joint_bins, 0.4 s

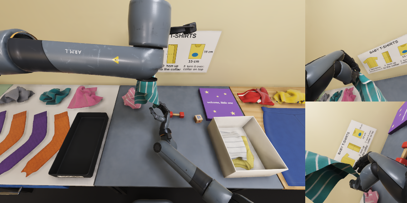R joints 6 11 -44 80 61 42 52, 584 -10 177, 61 72 33, 76 -64 1, 33, tips 17 23 123, 26 72 124, 6 73 124, -15 71 121. L joints 92 53 -72 127 42 -100 109, 561 16 527, 44 -3 -90, -86 -30 -41, 0, tips 17 -46 120, 24 -57 124, 6 -58 124, -13 -52 121. Torso joints 766. Base. Head 0 49. Camera 129 0 738, 66 0 -75, 0 -100 0

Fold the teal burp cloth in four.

128 128 128 128 128 128 128 53 128 125 130 128 128 129 128 126 128 129 123 128 128 128 128 128 128 128 128 0 128 128 128 128 128 128 128 128 128 128 128 128 128 128 128 128 128 128
